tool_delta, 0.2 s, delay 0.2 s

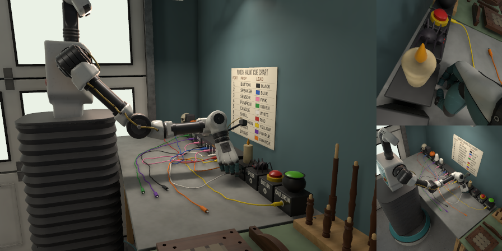R 175 405 1059, 20 95 23, 12 21 -97, 0, tips 14 36 106, 19 55 109, 6 45 62, -10 43 56, -22 42 51. Base. Camera 419, 0 19 98, 100 2 0

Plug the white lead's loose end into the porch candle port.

R502499500501499495501t502506497i501492495m500500500r500499500l500500500 B500500500
